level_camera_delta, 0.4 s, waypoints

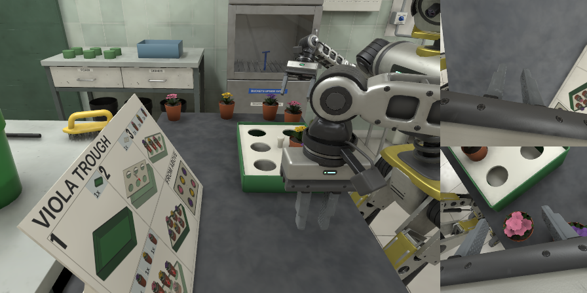R 286 327 1030, -28 77 -58, -90 0 45, 87. L 149 315 340, 0 100 0, -100 0 0, 25. Base. Camera 466, 0 47 88, 100 -1 0

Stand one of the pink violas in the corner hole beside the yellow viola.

R499550499500500500494 L500500500 B500500500
